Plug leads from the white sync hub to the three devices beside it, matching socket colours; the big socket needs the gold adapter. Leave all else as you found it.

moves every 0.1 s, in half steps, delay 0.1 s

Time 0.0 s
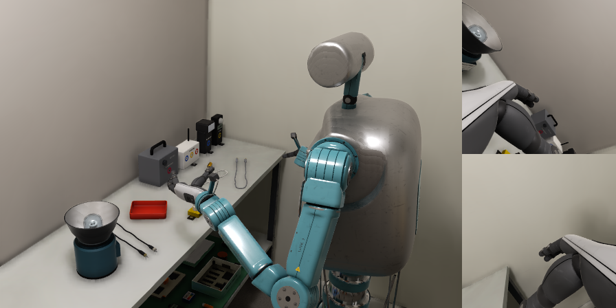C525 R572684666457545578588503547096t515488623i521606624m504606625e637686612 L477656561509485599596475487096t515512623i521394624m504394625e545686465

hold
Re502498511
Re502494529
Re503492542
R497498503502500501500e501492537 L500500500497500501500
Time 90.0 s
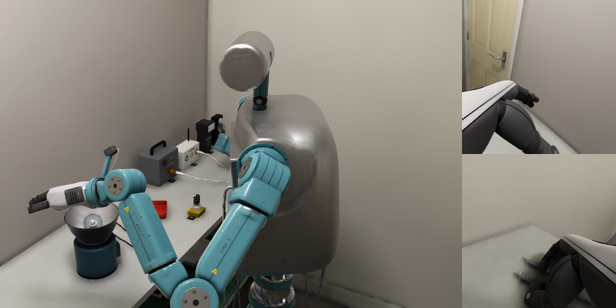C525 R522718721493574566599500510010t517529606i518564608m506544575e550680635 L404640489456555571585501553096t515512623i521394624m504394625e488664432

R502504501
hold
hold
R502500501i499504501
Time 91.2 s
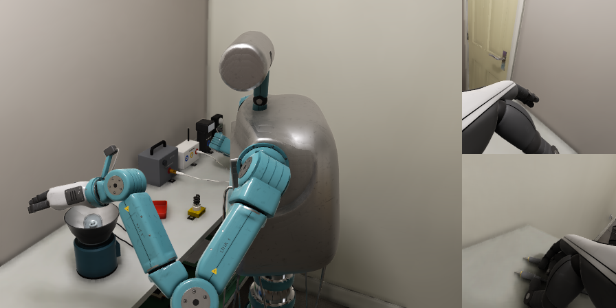C525 R519717721498574567600500503011t518529606i518566608m506544575e545681636 L404640489456555571585501553096t515512623i521394624m504394625e488664432

hold
R501506503500498500500e507496505
R501512503500494500500
R503514503500494500500
R501512503500494500500
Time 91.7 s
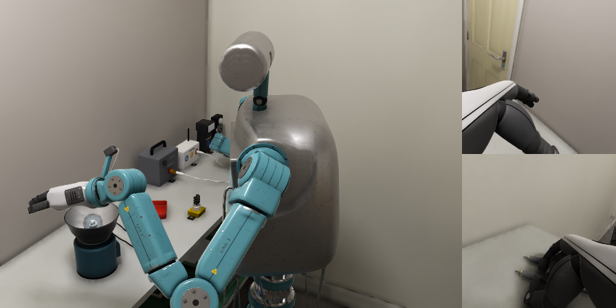C525 R519718721497574567600500505010t518529606i518565608m506544575e546681637 L404640489456555571585500553096t515512623i521394624m504394625e487664432

R501510503i499500500
hold
hold
hold
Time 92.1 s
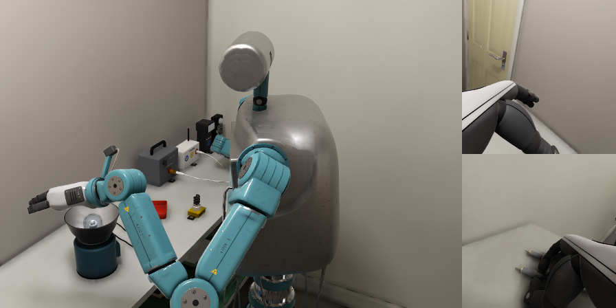C525 R519719722495574567600500507010t518530606i518564607m506544575e547681637 L404640489456555571585501553096t515512623i521394624m504394625e488664432

Ri499501500
Rt499499500i499501501m501500499
Rt500502500i500498501
Rt500505500i501496500
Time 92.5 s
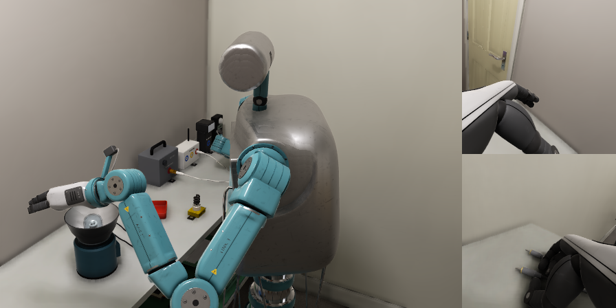C525 R519719722495574567600500507010t518530606i518564607m506544575e547681637 L404640489456555571585500553096t515512623i521394624m504394625e488664432

Ri501495500
Ri501495500
Ri500495500
Ri500495500
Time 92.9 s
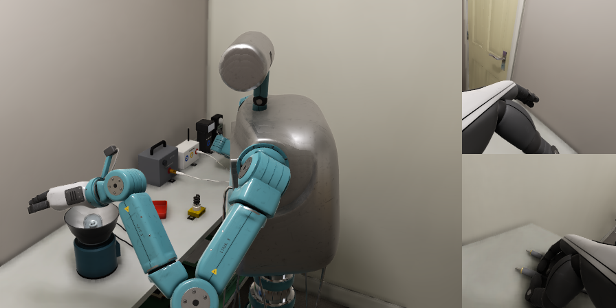C525 R520719722495574567600500508003t518534606i519560608m507544574e547680637 L404640489456555571585501553096t515512623i521394624m504394625e487664432

Rt499502500i500495500
Rt500503500i501495500
Rt500503500i501495500
Rt500506497i501493496m500500499
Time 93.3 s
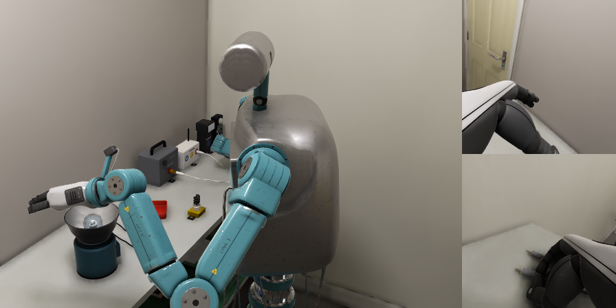C525 R520719722495574567600500508000t518535607i519555608m507544574e547680637 L404640489456555571585501553096t515512623i521394624m504394625e487664432

Rt501513492i502487491m500500497
Rt502519488i504482486
Rm500500497
Rm500500497
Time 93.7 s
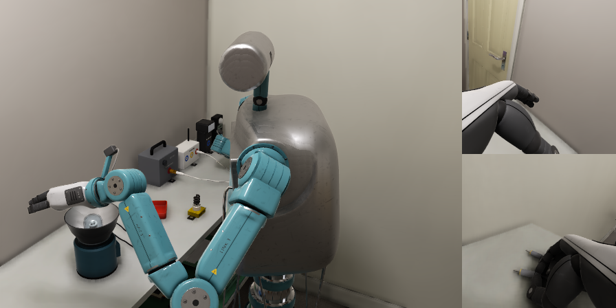C525 R520719722495574567600500508000t518535607i519554609m506544572e547680637 L404640489456555571585501553096t515512623i521394624m504394625e488664432

Rm500500497
Rm500500497
hold
Rm500500497
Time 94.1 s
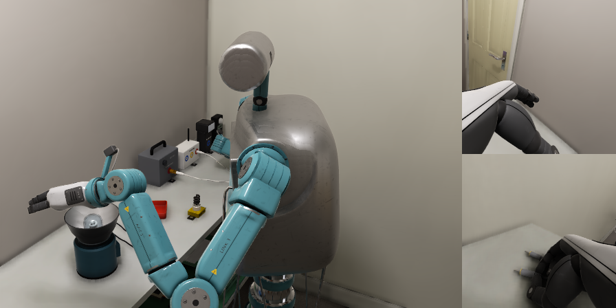C525 R520719722495574567600500508000t518535607i519554609m506545569e547680637 L404640489456555571585501553096t515512623i521394624m504394625e488664432

hold
hold
Rm500500497
hold
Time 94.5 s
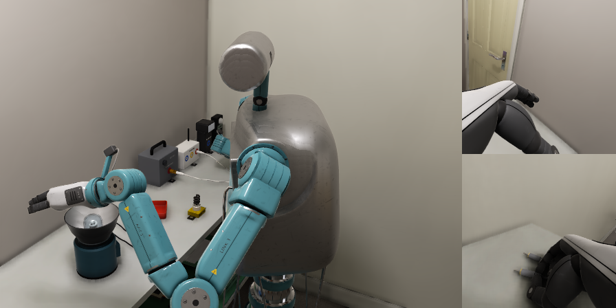C525 R520719722495574567600500508000t518535607i519554609m506545566e547680637 L404640489456555571585501553096t515512623i521394624m504394625e487664432

hold
R501494498
R501482498
R501462498t502518489i504483488m500500499
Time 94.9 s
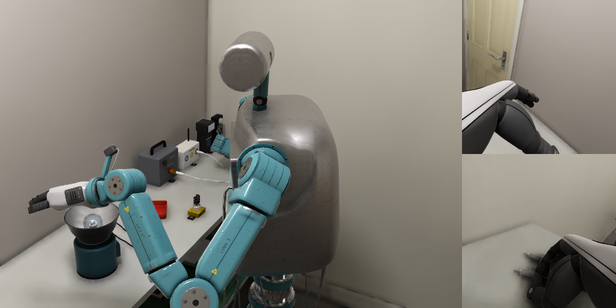C525 R520719722495574567600500508000t517535607i519554609m506545564e547680636 L404640489456555571585501553096t515512623i521394624m504394625e488664432

R500446494t502514492i503486491m500501498
R498436484t501510495i502490494e515490506
R493436474500496500500e519490501
R489456457500484500500t501511494i502489493e533494481
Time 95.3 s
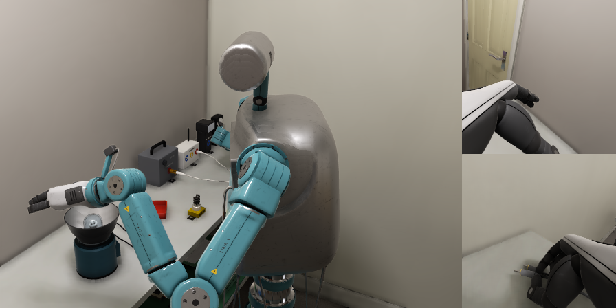C525 R520708720495574567600500508000t517535607i519554609m506545562e549679637 L404640489456555571585501553096t515512623i521394624m504394625e487664432

R486482441502472501500t502513493i503488492m500500501e550498459
R483502429504466501500t502514491i502486490e560496446
R478510423504464501500t502513493i501488492e559492441
R475512426504464501500t502515491i503486490e555488446
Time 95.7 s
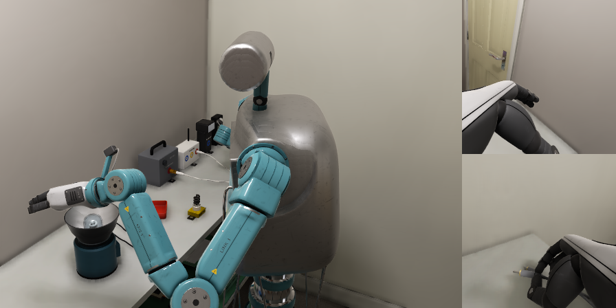C525 R516703708483573566597500525000t517535607i519554609m506546562e559678630 L404640489456555571585500553096t515512623i521394624m504394625e488664432

R473512432504464501500t503516490i503484489e550482453
R470510443502462501500t503518489i504483488
R467506457503462499500t502514492i503486491m500500499
R460502471506464496500t502512493i502488492
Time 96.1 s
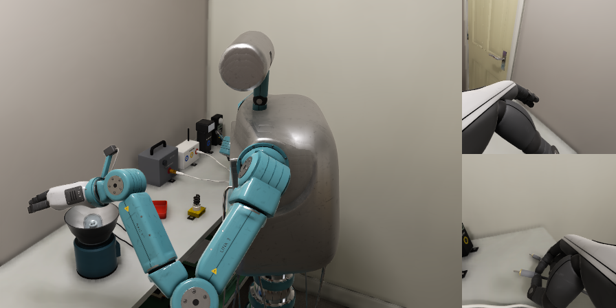C525 R510705693465571561587500550000t517535607i519554609m506546563e570675620 L404640489456555571585501553096t515512623i521394624m504394625e488664432

R452498486508466490500t502510495i502490494e511486517
R447494505510468487500e500488539
R443490521510468487500m500500501e491488550
R441488531510468487500e488486553
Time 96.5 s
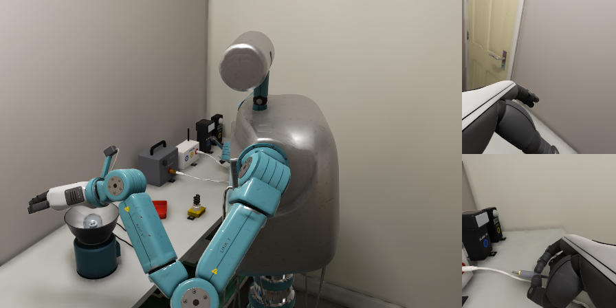C525 R500705690455571555571492570000t517535607i520554609m506546562e573672623 L404640489456555571585500553096t515512623i521394624m504394625e488664432

R441490535509468488500e485484554
R449496532508474490500e483490545
R458504526505482493500e478498534
R462516522503492497500t502510494e473508526
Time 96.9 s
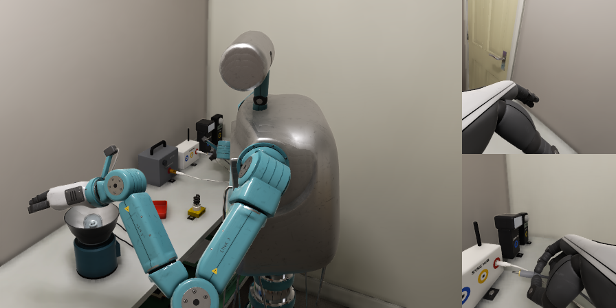C525 R488703696450571549553481582000t517535607i520554609m506546563e569669634 L404640489456555571585501553096t515512623i521394624m504394625e488664432

R462524520
R467526517
R475522514
R486512508
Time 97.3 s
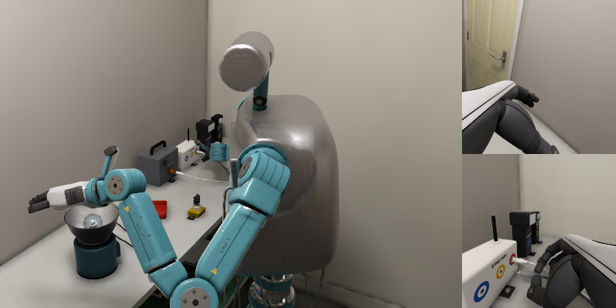C525 R480707700449571548550479584000t518535607i520554609m506546563e562672638 L404640489456555571585501553096t515512623i521394624m504394625e487664432

R495504502
hold
R500500500
hold
R497500503498502499500
R492500503498506499500
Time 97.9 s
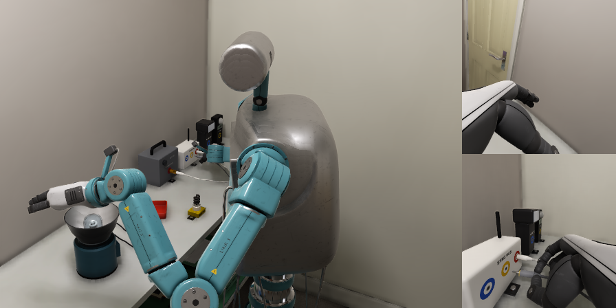C525 R478709701449571548550479584000t518535607i520554609m506546563e560673638 L404640489456555571585501553096t515512623i521394624m504394625e487664432

R490500505498508499500
R492502505499510497500
R491500507
R489500506500502500500
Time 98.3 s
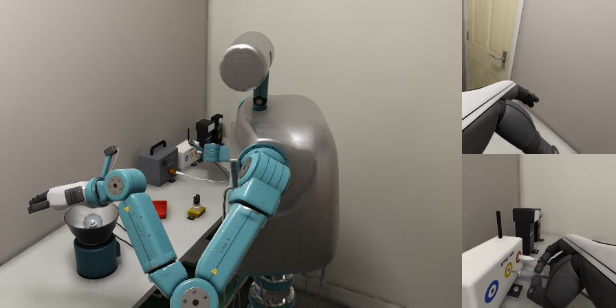C525 R476709702452572550554479581000t518535607i520554609m506546563e556675639 L404640489456555571585501553096t515512623i521394624m504394625e487664432

R492500505
R492500503
hold
hold
